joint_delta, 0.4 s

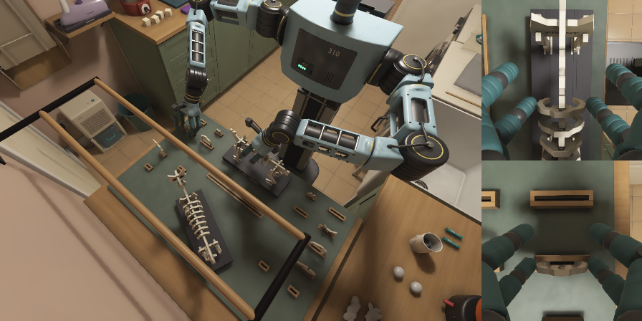R joints 97 81 -120 121 -127 49 -35, 481 -337 930, 50 0 -87, 0 -100 0, 49, tips 19 -32 131, 19 33 131, -19 33 131, -19 -34 131. L joints 89 31 -93 106 -86 64 -106, 426 -23 1012, 0 -40 -92, -100 0 0, 77, tips 19 47 131, 19 -47 131, -19 -33 131, -19 33 131. Torso joints 751. Base. Camera 778 194 1661, -39 -30 -87, -63 78 1

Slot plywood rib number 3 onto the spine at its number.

R503504502504503504496475t500510498i500483496m500482496r500517496 L519505519505523523502501t500500500i500499500m500486500r500514500 B500500500
